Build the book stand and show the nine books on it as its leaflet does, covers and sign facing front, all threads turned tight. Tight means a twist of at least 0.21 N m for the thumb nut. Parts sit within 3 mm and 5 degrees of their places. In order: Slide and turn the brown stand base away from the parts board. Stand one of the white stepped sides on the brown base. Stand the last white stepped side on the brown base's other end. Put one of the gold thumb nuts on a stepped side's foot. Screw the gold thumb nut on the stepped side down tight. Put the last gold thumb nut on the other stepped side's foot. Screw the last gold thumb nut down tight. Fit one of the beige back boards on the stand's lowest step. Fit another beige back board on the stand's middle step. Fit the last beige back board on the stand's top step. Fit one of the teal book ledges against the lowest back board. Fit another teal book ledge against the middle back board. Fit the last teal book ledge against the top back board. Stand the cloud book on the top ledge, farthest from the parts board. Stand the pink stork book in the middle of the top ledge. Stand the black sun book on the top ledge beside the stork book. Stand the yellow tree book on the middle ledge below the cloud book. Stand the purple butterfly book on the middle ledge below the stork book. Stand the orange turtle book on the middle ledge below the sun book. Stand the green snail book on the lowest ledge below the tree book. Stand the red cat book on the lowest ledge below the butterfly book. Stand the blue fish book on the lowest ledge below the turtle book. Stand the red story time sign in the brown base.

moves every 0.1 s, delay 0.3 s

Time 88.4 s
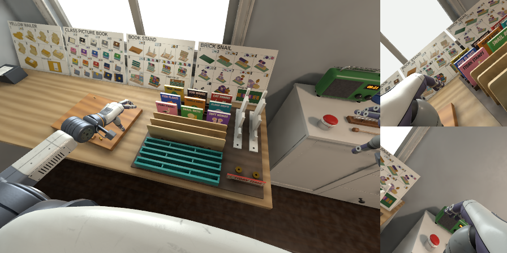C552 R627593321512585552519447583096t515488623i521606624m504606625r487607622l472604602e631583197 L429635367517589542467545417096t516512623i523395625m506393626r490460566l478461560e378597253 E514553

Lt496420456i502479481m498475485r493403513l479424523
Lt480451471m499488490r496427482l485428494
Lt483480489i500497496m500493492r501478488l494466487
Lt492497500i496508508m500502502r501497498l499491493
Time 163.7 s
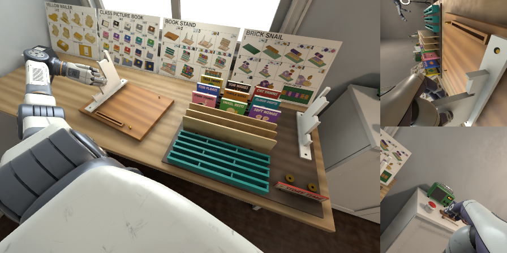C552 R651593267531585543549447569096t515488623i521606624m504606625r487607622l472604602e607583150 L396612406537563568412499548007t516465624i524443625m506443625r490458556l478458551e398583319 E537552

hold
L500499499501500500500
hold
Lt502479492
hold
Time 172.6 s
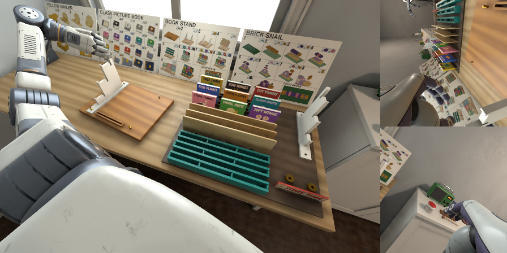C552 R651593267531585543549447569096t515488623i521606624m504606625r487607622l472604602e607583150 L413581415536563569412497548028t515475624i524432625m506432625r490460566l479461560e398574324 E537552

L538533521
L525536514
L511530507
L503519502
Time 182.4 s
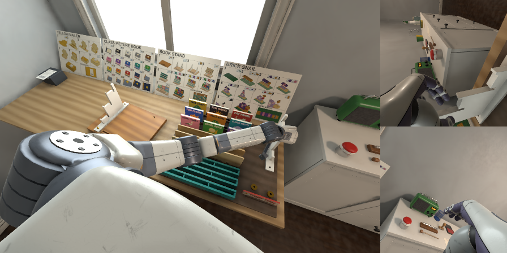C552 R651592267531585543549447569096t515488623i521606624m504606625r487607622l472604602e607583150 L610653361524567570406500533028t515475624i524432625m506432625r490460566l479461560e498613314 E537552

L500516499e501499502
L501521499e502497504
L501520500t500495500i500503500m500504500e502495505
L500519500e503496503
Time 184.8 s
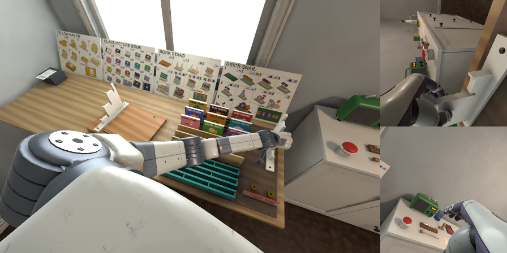C552 R651592267531585543549447569096t515488623i521606624m504606625r487607622l472604602e607583150 L610664360524567570405500532007t515463624i524441625m506441625r490460559l479460554e500612313 E537552

Lr500499499l500499499e507506480
L500496500e506505483
L500486500e500503493
L499473500r499499499e492501506
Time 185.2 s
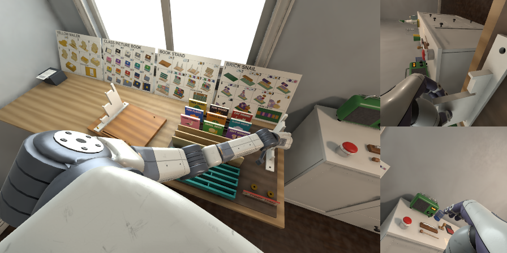C552 R651592267531585543549447569096t515488623i521606624m504606625r487607622l472604602e607583150 L610664361524567570405500532007t515463624i524441625m506441625r490459557l478459552e502616306 E537552

L495458501e484499520
L489450503e477497531
L479448504e470496536
L468453505499501500500
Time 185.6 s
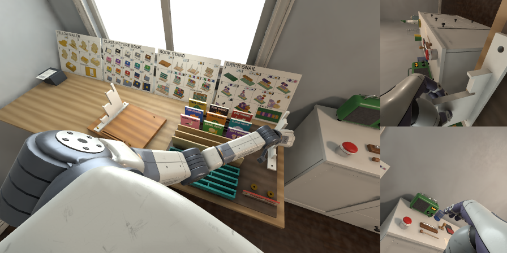C552 R651592267531585543549447569096t515488623i521606624m504606625r487607622l472604602e607583150 L610657361524567571405500532007t515463624i524441625m506441625r490458556l478458551e502617303 E537552

L457461507e460506518
L449471508499501500500e457510511
L444480509500501500500e451509510
L441487510500501500500e447506511
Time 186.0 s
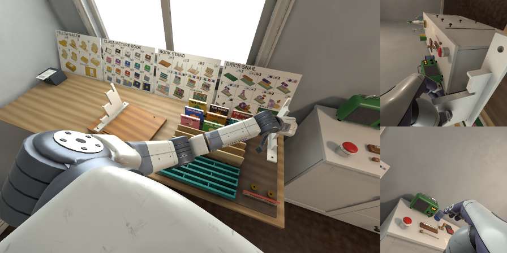C552 R651592267531585543549447569096t515488623i521606624m504606625r487607622l472604602e607583150 L600638362525567570406500533007t515463624i524441625m506441625r490457556l478458551e491616315 E537552

L440494511500501500500e443503509
L439498511500501500500e441500507
L440500511500501500500e441496505
L440501510e440492503
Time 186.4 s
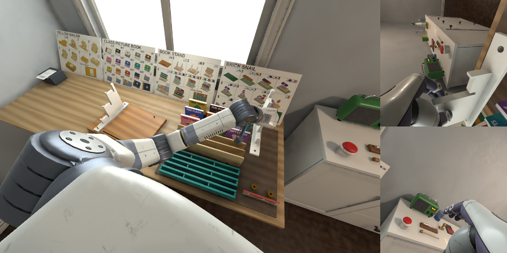C552 R651592267531585543549447569096t515488623i521606624m504606625r487607622l472604602e607583150 L578630365526567570406500534007t515463624i524441625m506441625r490457556l478458551e472619319 E537552

L440501510500501500500e439487502
L440500511500502500500e439482500
L439500511
L439500511
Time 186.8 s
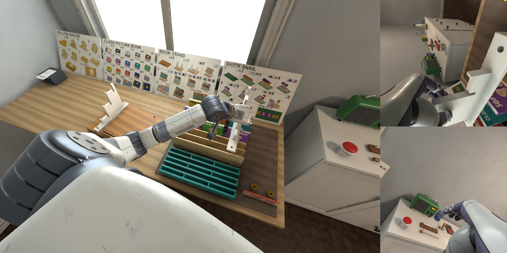C552 R651592267531585543549447569096t515488623i521606624m504606625r487607622l472604602e607583150 L554630369527567570407501536007t515463624i524441625m506441625r490457556l478458551e448618321 E537552

L439501510500501501500
L440501510
L440501510500501500500
L442500510500502500500e449441497
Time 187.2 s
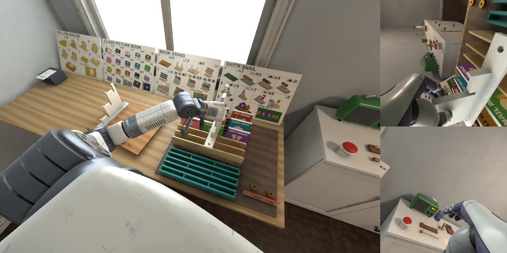C552 R651592267531585543549447569096t515488623i521606624m504606625r487607622l472604602e607583150 L530630372528567569407501537007t515463624i524441625m506441625r490457556l478458551e424610319 E537552

L445500510
L450500508500501500500
L457500507e479432505
L466500507e487462497
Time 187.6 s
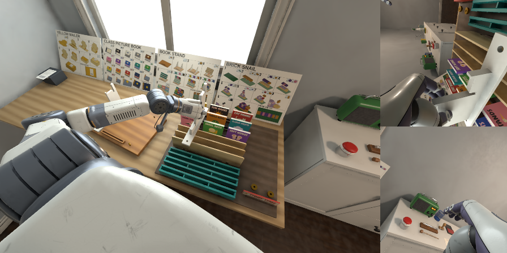C552 R651592267531585543549447569096t515488623i521606624m504606625r487607622l472604602e607583150 L507630376530567568408500540007t515463624i524441625m506441625r490457556l478458551e401589318 E537552

L472500506
L472500505500501500500
L464499506
L452500508500501500500
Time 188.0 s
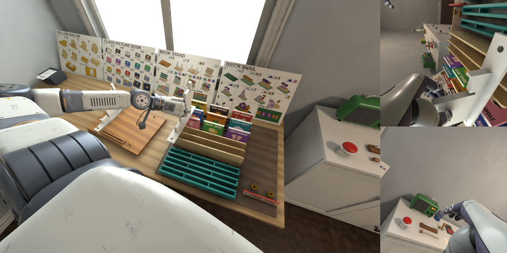C552 R651592267531585543549447569096t515488623i521606624m504606625r487607622l472604602e607583150 L490631378530567568408500540007t515463624i524441625m506441625r490457556l478458551e391566318 E537552

L443501509t502481493m499512495e491527458
L439501510500501501500e494520465
L440502510500501501500e497514474
L442504510500501500500e499512481
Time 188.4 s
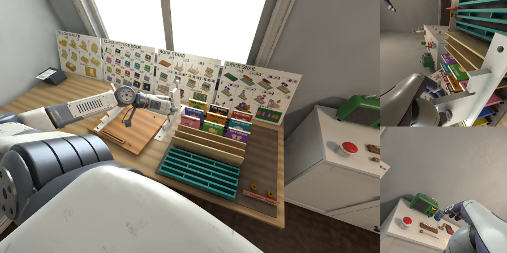C552 R651592267531585543549447569096t515488623i521606624m504606625r487607622l472604602e607583150 L475631381532567568409501542007t515463624i524441625m506441625r490457556l478458551e386577304 E537552

L443511510500501500500e501511488
L446520510e504512494
L455531508500501501500e507513501
L468542506e510516505
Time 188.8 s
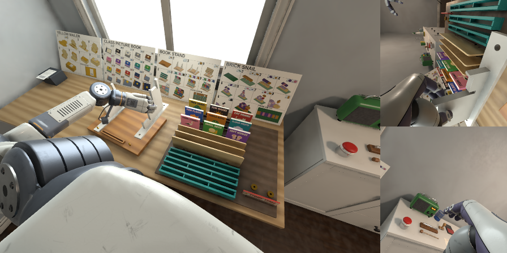C552 R651592267531585543549447569096t515488623i521606624m504606625r487607622l472604602e607583150 L450632384533566567410501543007t516463624i524441625m505442625r490457556l478458551e385584291 E537552

L482543504e511516507
L492534502e509514506
L498520500
L500509499
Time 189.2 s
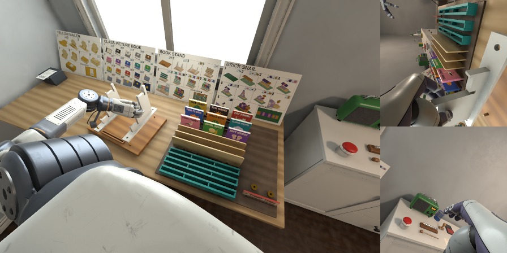C552 R651592267531585543549447569096t515488623i521606624m504606625r487607622l472604602e607583150 L434646387533566567410500544007t516464624i524441625m505442625r490457556l478458551e387590290 E537552

L500501499500500500500
hold
L500500500
Lt500480492m500511494
